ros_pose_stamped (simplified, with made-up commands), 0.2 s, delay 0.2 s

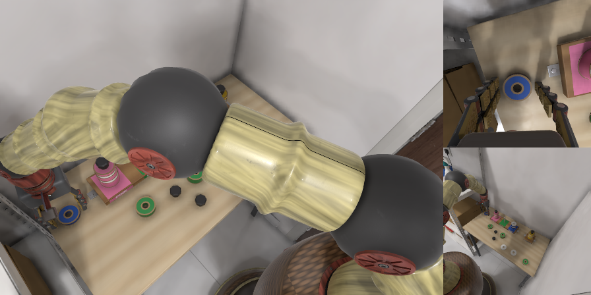R 494 547 23, -1 0 -100, 19 -98 0, 67. Base. Camera 113 351 793, 48 -30 -82, -37 -92 12
pose: {position: {x: 0.4943, y: 0.5467, z: 0.0232}, orientation: {x: 0.996, y: 0.094, z: -0.004, w: 0.001}}
gripper: {position: 0.0671}
base: {forward: 0.0000, left: 0.0000, turn_left: 0.000}

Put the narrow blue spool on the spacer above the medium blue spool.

pose: {position: {x: 0.4943, y: 0.5466, z: 0.0234}, orientation: {x: 0.996, y: 0.094, z: -0.004, w: 0.001}}
gripper: {position: 0.0419}
base: {forward: 0.0001, left: 0.0000, turn_left: 0.000}
